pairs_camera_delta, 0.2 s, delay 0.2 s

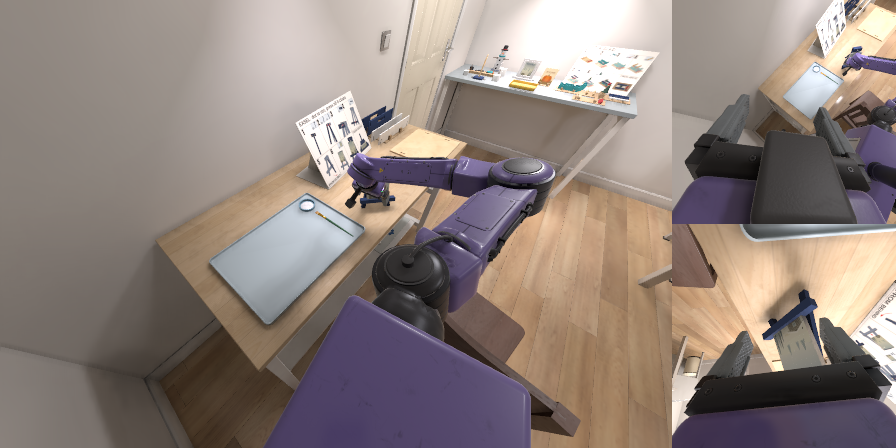R 132 -101 811, 26 24 94, -84 -41 34, 94. L -323 -139 -63, -7 -13 99, 97 24 10, 94. Base. Head -60 48. Camera 650, 0 -66 -75

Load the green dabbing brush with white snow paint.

R: position x=-48 y=+35 z=-1 rotation rx=-16.2 ry=+9.5 rz=+38.8 grip=-40 | L: position x=+0 y=+0 z=+0
